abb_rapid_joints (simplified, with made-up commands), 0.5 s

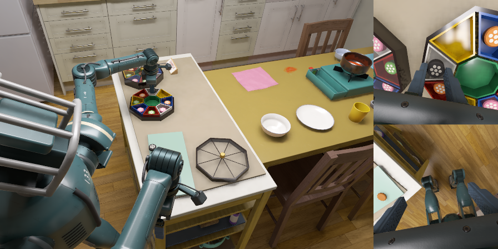R joints 124 12 -88 93 -56 97 -96, 352 21 254, 0 0 -100, 0 -100 0, 110. L joints 75 122 -82 77 88 -82 -29, 102 767 66, -4 20 -98, 23 -95 -20, 30. Torso joints 264. Base. Camera 438 -337 937, -10 71 -70, 98 18 5
T_ROB_R: MoveAbsJ [124.4,11.6,-87.7,92.5,-55.7,97.0,-96.2], v10, fine, tool0;
T_ROB_R: g_MoveTo 110.0;
T_ROB_L: MoveAbsJ [75.5,121.7,-81.7,77.3,88.2,-81.6,-29.3], v10, fine, tool0;
T_ROB_L: g_MoveTo 30.1;
Set_torso [264.3];
Set_base [0.0,0.0,0.0];

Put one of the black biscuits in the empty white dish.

T_ROB_L: MoveAbsJ [76.0,121.6,-84.1,77.8,88.3,-79.6,-28.7], v30, fine, tool0;
T_ROB_L: g_MoveTo 29.1;
Set_base [-0.2,0.2,0.0];
